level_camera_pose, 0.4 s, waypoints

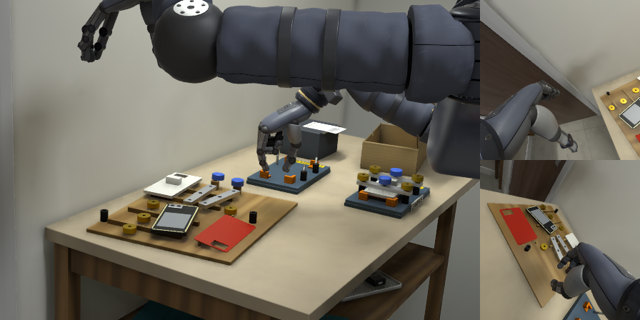R 103 480 1562, 0 100 1, -100 0 -10, 14, tips 15 26 124, 15 67 125, 7 43 74, -10 40 66, -21 39 60. L -163 221 1255, 0 100 0, 95 0 -30, 96, tips 15 12 123, 21 -106 124, 4 -106 125, -13 -107 122, -28 -104 102. Base. Camera 578, 2 29 96, 100 -6 0
R526620640500600501400500490014t500500500i500500500m500500500r500500500l500500500 L459555564500600500595500470096t500500500i500500500m500500500r500500500l500500500 B500500500

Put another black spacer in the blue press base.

R516626619500600500400500508013
